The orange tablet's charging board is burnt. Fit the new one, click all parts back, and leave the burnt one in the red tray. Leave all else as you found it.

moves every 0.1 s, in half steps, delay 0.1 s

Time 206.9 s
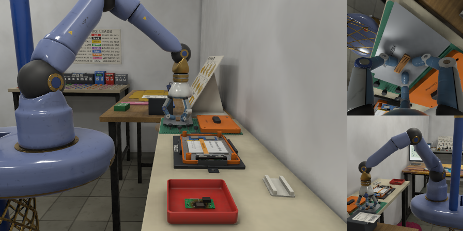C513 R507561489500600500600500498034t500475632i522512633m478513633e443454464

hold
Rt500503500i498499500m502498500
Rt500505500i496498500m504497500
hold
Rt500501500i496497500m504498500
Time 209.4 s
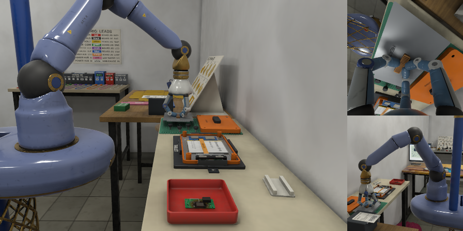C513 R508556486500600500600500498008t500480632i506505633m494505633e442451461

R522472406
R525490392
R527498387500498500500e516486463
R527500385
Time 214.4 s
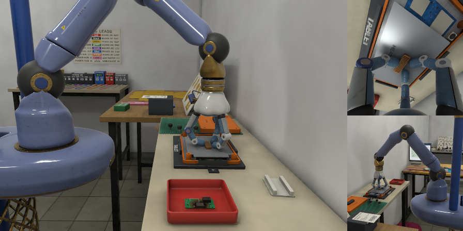C513 R525559409501600501600499500024t500479633i516510633m483510633e462450433

hold
R502484501t500502499
R503470509t500499499i503501500m497502500
R510474545t500492500i507504500m493504500
R521488585t500488500i510506500m490506500
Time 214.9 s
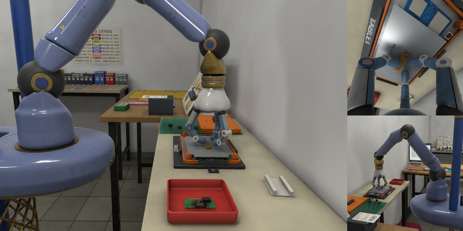C513 R525556410501600501600499500025t500480632i518510632m482510633e461449433

R528498608t500491500e501516549
R528500612e503522554
R526500614i502501500m498501500
R527500616500502500500
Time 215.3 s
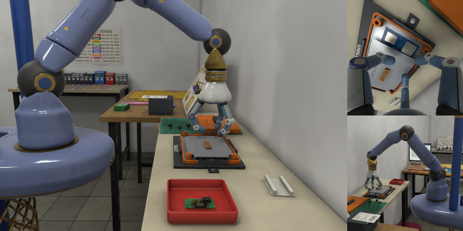C513 R530554429501600501600499500046t500469632i527516633m473516633e461451442

R528500614
R528500614
R528500614
R526500612500500500500
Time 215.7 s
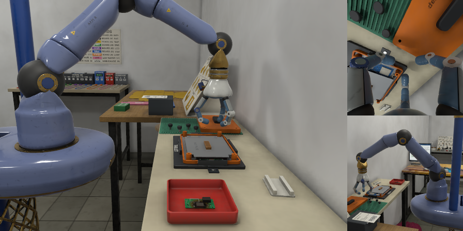C513 R537554456500600500600500499047t500469632i527516633m473516633e463460454

R525500609
R523500602e518550542
R519504576
R512508546
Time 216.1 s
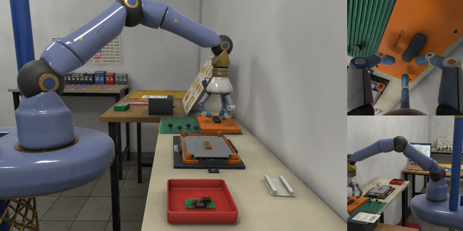C513 R543554478500600500600500499047t500469632i527516633m473516633e467470462

R506506519
R502502507
hold
hold
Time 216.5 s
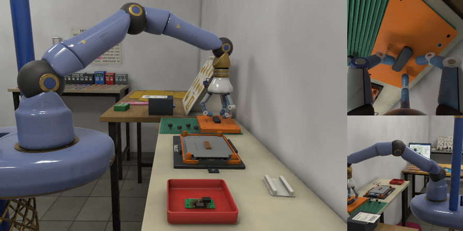C513 R544555482500600500600500499047t500469632i527516633m473516633e468471463

hold
R500512500500502500500
R500524500
R502524501
R504516499
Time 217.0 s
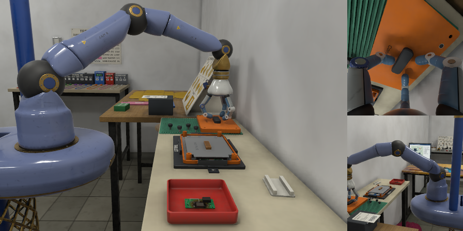C513 R544559482500600500600500498047t500469632i527516633m473516633e468472463

R504508499
hold
hold
Rt500504500i496498500m504498500
hold
